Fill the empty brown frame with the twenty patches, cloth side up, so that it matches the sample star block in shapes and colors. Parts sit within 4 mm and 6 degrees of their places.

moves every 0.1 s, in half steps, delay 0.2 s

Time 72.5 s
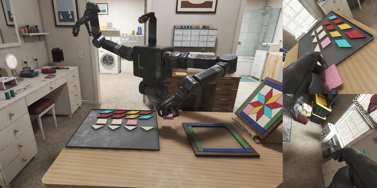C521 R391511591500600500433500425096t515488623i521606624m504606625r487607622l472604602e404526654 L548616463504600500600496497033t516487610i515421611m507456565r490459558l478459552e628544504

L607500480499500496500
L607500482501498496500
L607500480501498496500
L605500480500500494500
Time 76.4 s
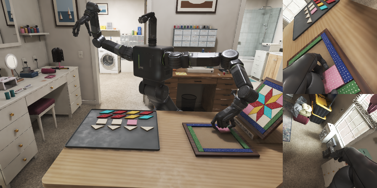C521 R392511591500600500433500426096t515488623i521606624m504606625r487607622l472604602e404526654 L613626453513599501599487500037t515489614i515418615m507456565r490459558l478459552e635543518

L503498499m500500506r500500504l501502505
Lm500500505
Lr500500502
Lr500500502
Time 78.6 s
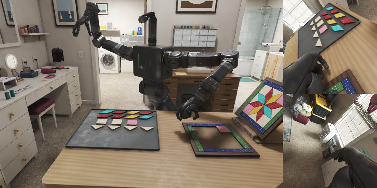C521 R391511591500600500433500426096t515488623i521606624m504606625r487607622l472604602e405526654 L558616459508600501600492499038t515490614i515417615m507456574r490460566l478461559e629543505

L381498512501500504500
L381498512501500504500
L381498510
L381498510499500504500
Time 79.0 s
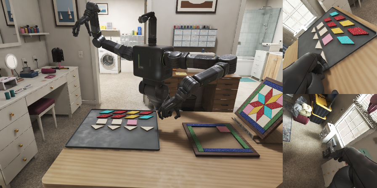C521 R391511591500600500433500426096t515488623i521606624m504606625r487607622l472604602e405526654 L531616461506600501600494498038t515490614i515417615m507456574r490460566l478461559e619549491

L381500512499500504500
L382498512499502504500e415530443
L383498510499502504500e408526447
L382498512499500504500e406520453
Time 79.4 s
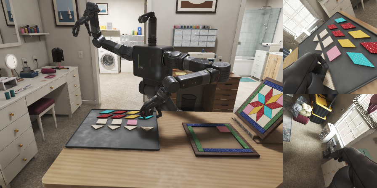C521 R391511591500600500433500426096t515488623i521606624m504606625r487607622l472604602e405526654 L506616464504600501600496498038t515490614i515417615m507456574r490460566l478461559e603557478

L382504512501500504500
L385506511
L396514510499500504500
L411520509
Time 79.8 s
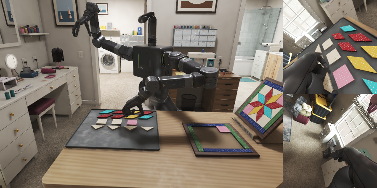C521 R391512591500600500433500426096t515488623i521606624m504606625r487607622l472604602e404526654 L481616466502600501600498497038t515490614i515417615m507456574r490460566l478461559e582562470

L437528507499500504500
L463528505
L485520501
hold
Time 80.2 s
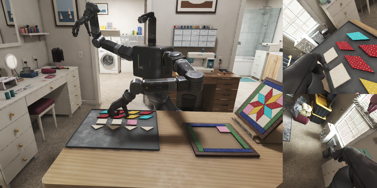C521 R391512591500600500433500426096t515488623i521606624m504606625r487607622l472604602e404526654 L467622468500600500600500497038t515490614i515417615m507456574r490460566l478461559e568566468

hold
hold
hold
hold
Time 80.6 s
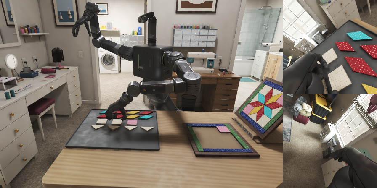C521 R391512591500600500433500425096t515488623i521606624m504606625r487607622l472604602e404526654 L466623468500600500600500497038t515490614i515417615m507456574r490460566l478461559e568567468

L504498499
hold
hold
hold
L505508512500502500500
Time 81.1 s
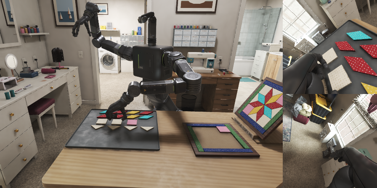C521 R391512591500600500433500426096t515488623i521606624m504606625r487607622l472604602e404526654 L466623467500600500600500497038t515490614i515417615m507456574r490460566l478461559e568567468

L503516522
L503522518
L501520509
L502520501
L502516501
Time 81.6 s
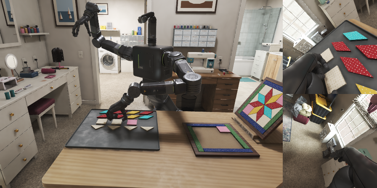C521 R391512591500600500433500426096t515488623i521606624m504606625r487607622l472604602e404526654 L467627471500600500600500496038t515490614i515417615m507456574r490460566l478461559e568568468

L502508501
hold
Lt500499500
Lt501494493i501505492
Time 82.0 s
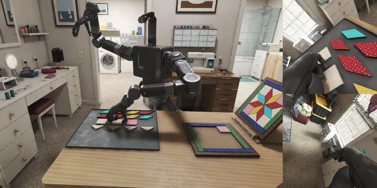C521 R391512591500600500433500425096t515488623i521606624m504606625r487607622l472604602e404526654 L467628471500600500600500496038t515490614i515417615m507456574r490460566l478461559e568569468

hold
L501504498i501505495
Lt499500503i500502503m500500499
Lt499498504i500505503m500500497r500500498l501500498
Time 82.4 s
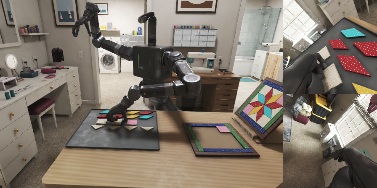C521 R391512591500600500433500426096t515488623i521606624m504606625r487607622l472604602e404526654 L467629470500600500600500496032t516485608i516419608m507456574r490460566l478461559e568570468

Lr500500497
L504496501t500495499i500505498m500500497l501500497
L503494499m500500497r500500497
L503486499m500500497r500500497l500500498
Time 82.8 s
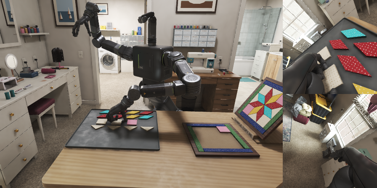C521 R391512591500600500433500426096t515488623i521606624m504606625r487607622l472604602e405526654 L467629471500600500600500496033t515486611i515420611m507456571r490460563l479461557e568569468

L501474498m500500497l500500498
L506464500m500500497r500500497l500499498
L518458497
L540460494499500502500m500500497r500499498l500499498
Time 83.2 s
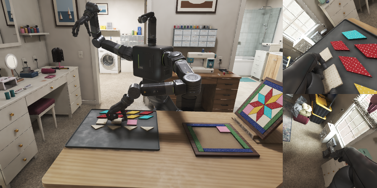C521 R391512591500600500433500426096t515488623i521606624m504606625r487607622l472604602e404526654 L467624470500600500600500496033t515486610i515420610m507456567r490460560l479461554e569568468

L562464491e563472506
L584472487501500503500
L600480484501498503500m500499499r500499499l500499499
L609488483501498504500
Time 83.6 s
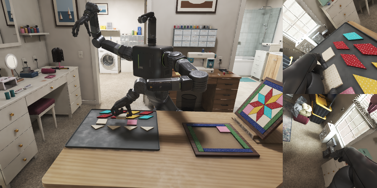C521 R391512591500600500433500425096t515488623i521606624m504606625r487607622l472604602e404526654 L481617468498600500600502496033t515486610i515420610m507456565r490459558l478459553e581563469

L611494482
L609498481501500503500
L609500481501500503500
L609500483501500503500
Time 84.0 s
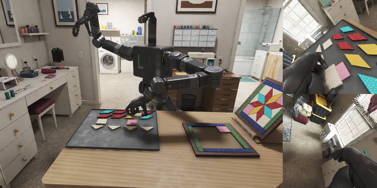C521 R391511591500600500433500425096t515488623i521606624m504606625r487607622l472604602e404526654 L501616465496600500600504497033t515486610i515420610m507455564r490459557l478459552e602558478

L609500483501498504500
L609500483
L609500483501500503500
L609500481501500503500
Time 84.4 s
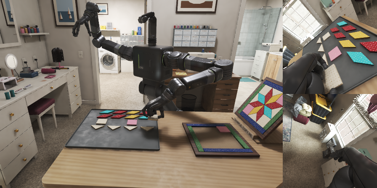C521 R391511591500600500433500425096t515488623i521606624m504606625r487607622l472604602e404526654 L523616461493600500600507498033t515486610i515420610m507455564r490459557l478459552e618550491

L609500481501500503500
L607500480501500503500e540480557
L607500480501500503500
L607502482501500504500
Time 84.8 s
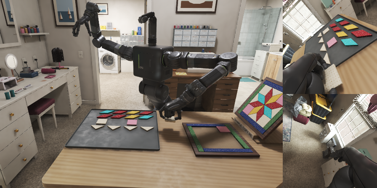C521 R391511591500600500433500425096t515488623i521606624m504606625r487607622l472604602e405526654 L546616458491600500600509499033t515486610i515420610m507455564r490459557l478459552e628543503

L609506483
L600512482499498502500
L590518483499498502500
L571526487
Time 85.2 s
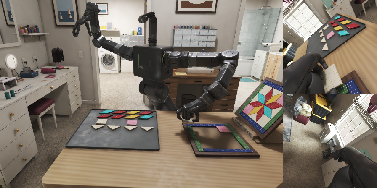C521 R392511591500600500433500425096t515488623i521606624m504606625r487607622l472604602e405526654 L568617454488599500599512499033t515486610i515420610m507455564r490459557l478459552e633542511

L545530491
L523526493
L509514497
hold
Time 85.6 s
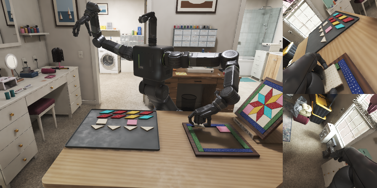C521 R392511591500600500433500426096t515488623i521606624m504606625r487607622l472604602e405526654 L579623452487599500599513500033t515486610i515420610m507455564r490459557l478459552e633543512

hold
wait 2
L496498499
L494498498502500501500
L494500498
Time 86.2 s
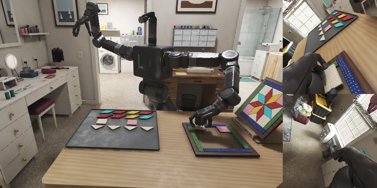C521 R392511591500600500433500425096t515488623i521606624m504606625r487607622l472604602e405526654 L580623452487599500599513500033t515486610i515420610m507455564r490459557l478459552e633543512

hold
hold
hold
L497500503500498500500
L496504505
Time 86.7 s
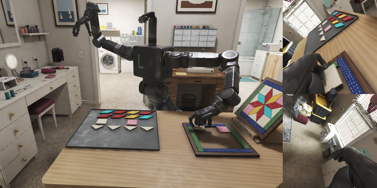C521 R392511591500600500433500426096t515488623i521606624m504606625r487607622l472604602e405526654 L579623452487599501599513500033t515486610i515420610m507455564r490459557l478459552e633543512

L497510503498498499500
L498512499
L498510499
L498508499
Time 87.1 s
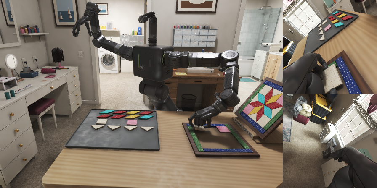C521 R392511591500600500433500426096t515488623i521606624m504606625r487607622l472604602e405526654 L579626453487599500599513501033t515486610i515420610m507455564r490459557l478459552e633543512

L498504499
L497502501
L499500504
L499500504t500497500i500503500r500499500
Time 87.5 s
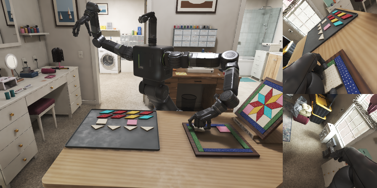C521 R392511591500600500433500426096t515488623i521606624m504606625r487607622l472604602e405526654 L579627453487599500599513501033t515486610i515420610m507455564r490459557l478459552e633544512

Lt500499500i500501500
L498498499t500500501i500500501r500501500
L498494499t499501501i500499502r500501500
L496492499t499502504i500498504
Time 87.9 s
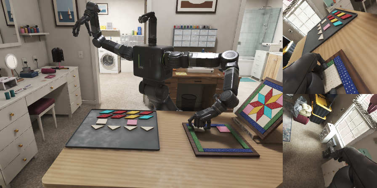C521 R392511591500600500433500426096t515488623i521606624m504606625r487607622l472604602e405526654 L579627454487599499599513501035t515487611i515419611m507455564r490459558l478459552e633544512

L494494500t499502504i500498504
L492496499t501502503i500498503
L492498499i500499502m500501505r500501504l501502503
L492500498m500500506
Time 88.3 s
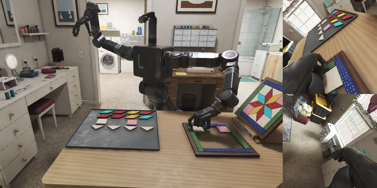C521 R392511591500600500433500425096t515488623i521606624m504606625r487607622l472604602e405526654 L579626454487599499599513501038t514489615i515417615m507455564r490459558l478459552e633543512

L494500498m500500506l501502503
Lm500500504r500500502l500500502
Lr500500502l500500502
hold
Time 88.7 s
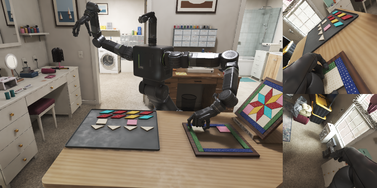C521 R392511591500600500433500425096t515488623i521606624m504606625r487607622l472604602e405526654 L578626453487599499599513501039t515490615i515416616m507456571r491460562l479461556e633543512

L498498499r500500501l500500501
L500490500t499500500l500500501
L500480500m500500502r500500503l500500503
L489470501t500499499i500501499r500500502l500500502
L476464503r500500502
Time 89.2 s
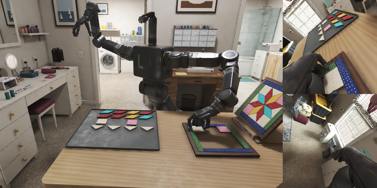C521 R392511591500600500433500425096t515488623i521606624m504606625r487607622l472604602e405526654 L578624454487599500599513501039t515490615i515416616m507456572r491460564l479461558e633543513

L451466509501500498500i500500499
L427470510501500496500i500500499
L403478513501502496500
L392486515501502496500
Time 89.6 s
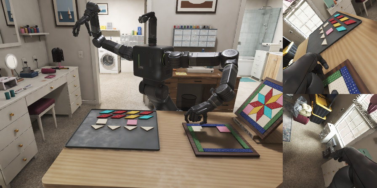C521 R392511591500600500433500426096t515488623i521606624m504606625r487607622l472604602e405526654 L567617455489599500599511501038t515489614i515417615m507456574r491460566l478461559e633541513

L389492517499502496500
L389496517499502496500
L389498517499502496500
L389498517
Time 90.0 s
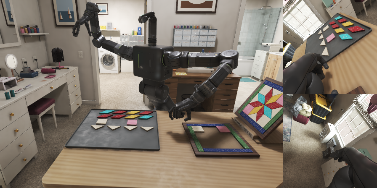C521 R391511591500600500433500425096t515488623i521606624m504606625r487607622l472604602e405526654 L547616459492600500600508499037t515489614i515417615m507456574r491460566l478461559e628542504

L389498517499500497500
L391498517499502496500
L389498517499502496500
L391498517499502496500
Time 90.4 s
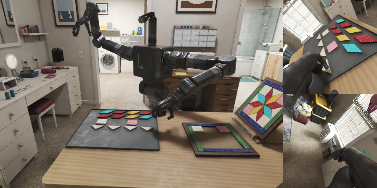C521 R391511591500600500433500426096t515488623i521606624m504606625r487607622l472604602e405526654 L525616462495600500600505498038t515489614i515417615m507456574r491460566l478461559e619549491

L391502517
L392506515499500496500
L401514514e413534451
L416520513499500497500e422524462
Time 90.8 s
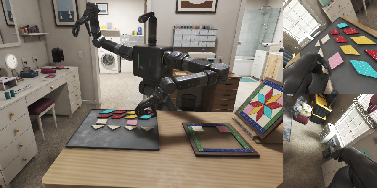C521 R391511591500600500433500426096t515488623i521606624m504606625r487607622l472604602e405526654 L502616466498600500600502497038t515489614i515417615m507456574r491460566l478461559e602559479

L440526510
L464530507501502498500
L487520502
hold
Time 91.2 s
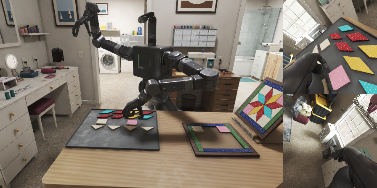C521 R391512591500600500433500425096t515488623i521606624m504606625r487607622l472604602e404526654 L489622468500600500600500496038t515489614i515417615m507456574r491460566l478461559e590564473

hold
hold
hold
hold
